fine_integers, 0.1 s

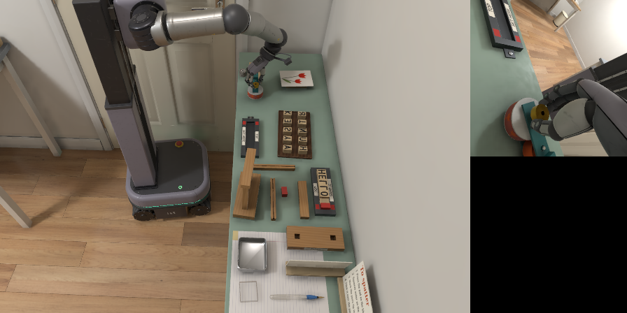R 444 -92 61, 0 0 -100, -93 -38 0, 18, tips 13 24 105, 20 56 106, 5 54 106, -9 36 47. Base. Camera 234 -1249 1075, 7 61 -79, 99 -11 0
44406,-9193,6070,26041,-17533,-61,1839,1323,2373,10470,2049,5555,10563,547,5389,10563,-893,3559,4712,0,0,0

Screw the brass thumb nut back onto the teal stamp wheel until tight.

44399,-9164,5871,26045,-17535,-51,367,1419,3930,9980,1921,4767,10362,480,4661,10271,-896,3562,4704,-11,9,1
